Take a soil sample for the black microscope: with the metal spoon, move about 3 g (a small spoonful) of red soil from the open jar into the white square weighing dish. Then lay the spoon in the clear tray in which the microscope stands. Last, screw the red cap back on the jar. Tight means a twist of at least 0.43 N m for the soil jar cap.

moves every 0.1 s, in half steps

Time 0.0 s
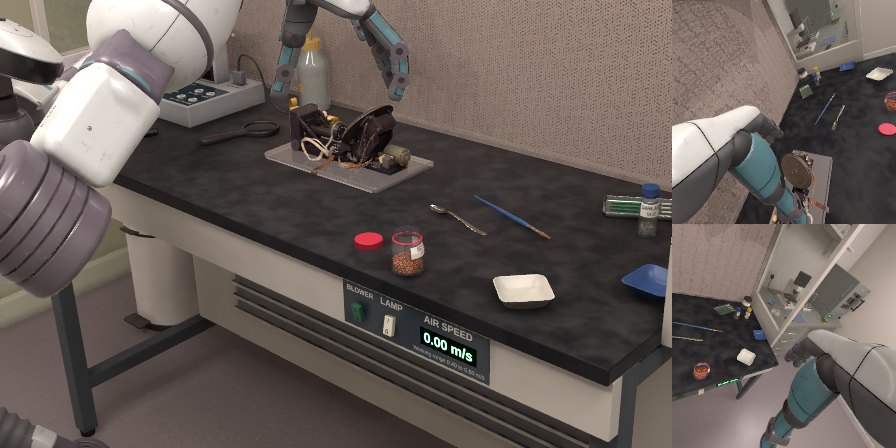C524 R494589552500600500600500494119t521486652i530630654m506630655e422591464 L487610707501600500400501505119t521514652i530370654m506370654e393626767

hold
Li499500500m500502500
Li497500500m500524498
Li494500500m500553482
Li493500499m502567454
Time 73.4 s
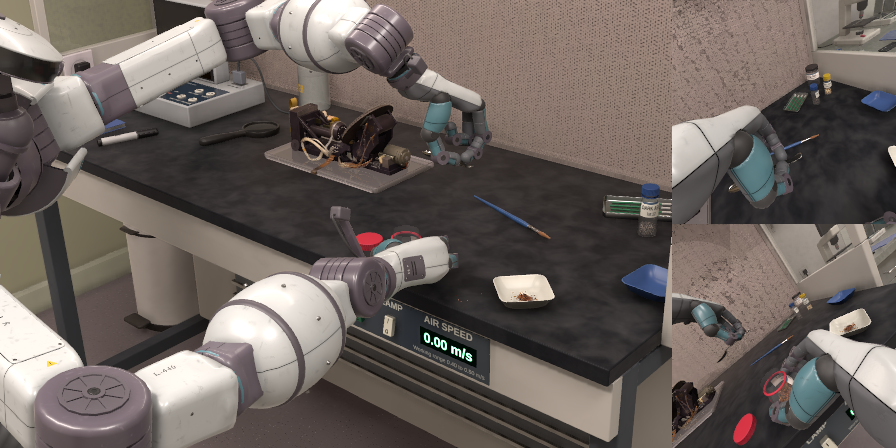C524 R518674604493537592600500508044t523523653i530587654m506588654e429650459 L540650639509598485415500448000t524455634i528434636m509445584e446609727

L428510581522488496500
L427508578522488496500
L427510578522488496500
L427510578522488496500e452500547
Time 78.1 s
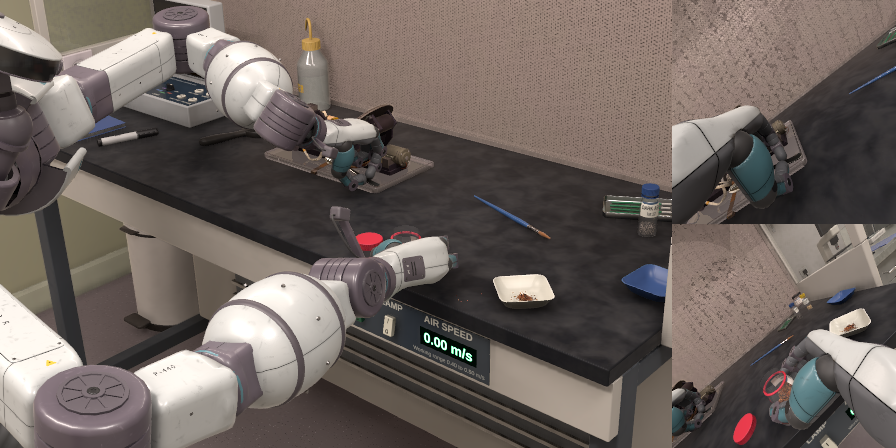C524 R518674604493537592600500508044t523523653i530587654m506588654e428650459 L504678694521593530432536436000t524455634i528434636m509445585e414624758

L500500500
hold
L502500501
hold
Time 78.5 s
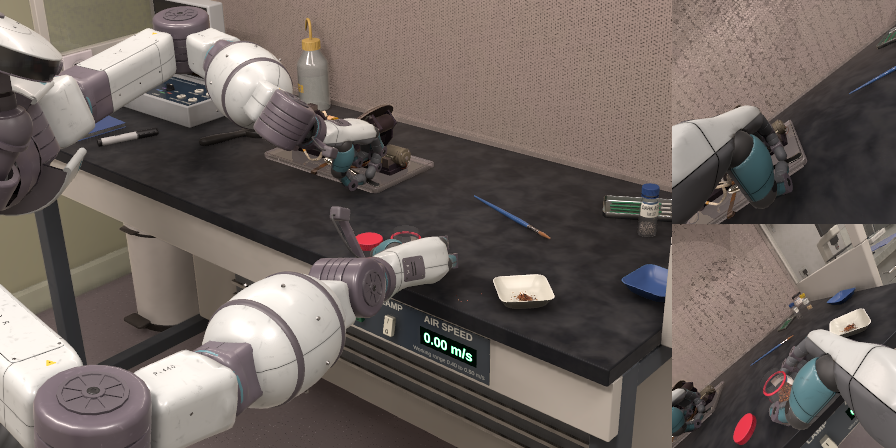C524 R518674604493537592600500508044t523523653i530587654m506588654e428650459 L504678694521593529432535435000t523455634i528434636m509445585e414624758

hold
hold
Lt501497499i501504498
Lt500499500i500501500
Lt500501500i500499500
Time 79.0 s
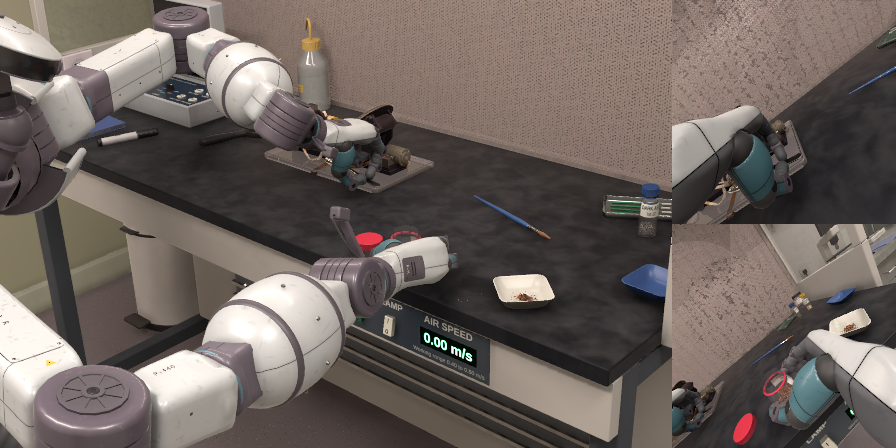C524 R518674604493537592600500508044t523523653i530587654m506588654e428650459 L504678694521593529432536436000t523455634i528434636m509445585e414624758

hold
L500500500t500502500i500498500
Lt500502500
Lt500505500i499496500
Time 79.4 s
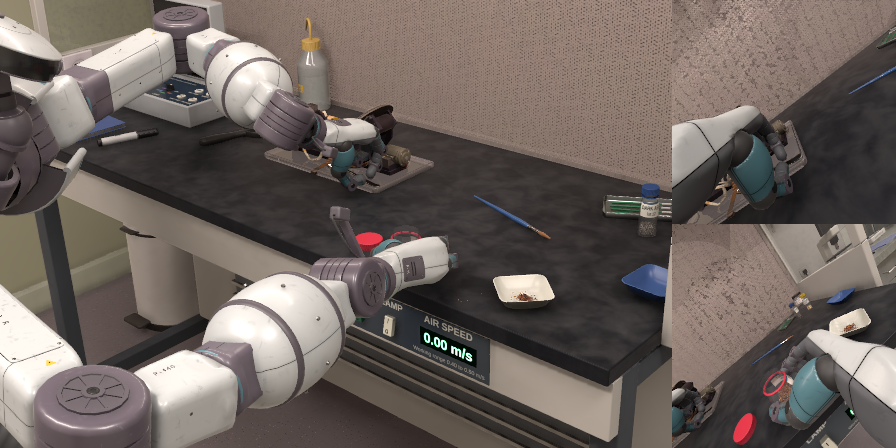C524 R518674604493537592600500508044t523523653i530587654m506588654e428650459 L504678694521593529432536436000t523457634i528432636m509445585e414624758

Lt500507500i499492500m500500503
Li499492499m500501505
Lt501503500m500501506
Lt501500500m500500505
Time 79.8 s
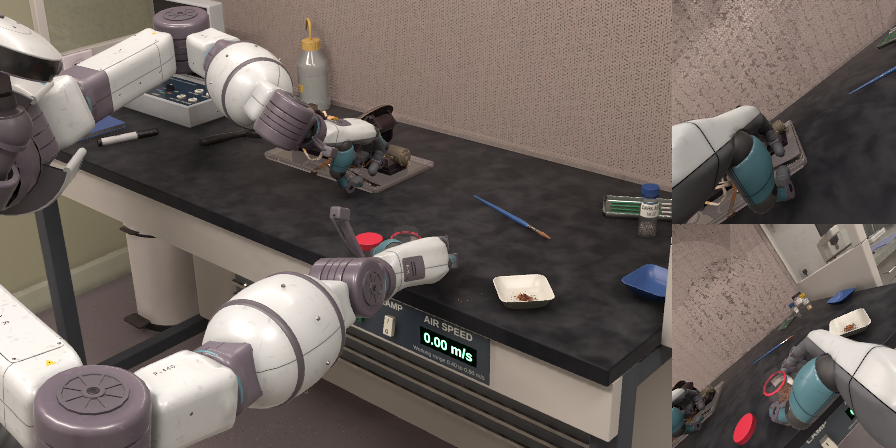C524 R518674604493537592600500508044t523523653i530587654m506588654e428650459 L504678694521593530432536436007t524463634i526424635m509446590e414624758

Lt501499500
hold
L500500497i500501500m499500501
Lt500498500
L498500496
